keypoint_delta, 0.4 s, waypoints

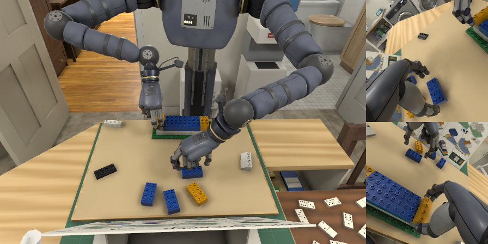R -75 549 661, 10 99 3, 1 3 -100, 57, tips 15 11 125, 23 83 125, 6 83 125, -10 42 56, -22 41 51. L 38 555 462, 0 100 0, 99 0 13, 71, tips 15 -4 124, 24 -90 125, 6 -90 125, -10 -40 66, -21 -39 60. Base. Camera 618, 1 65 76, 100 -2 0

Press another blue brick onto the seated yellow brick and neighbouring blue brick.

R508511505500500485501499515t503541489i499477496m500479495r500500501l500500500 L500523500t500500500i500499500m500499500l500500500 B500500500
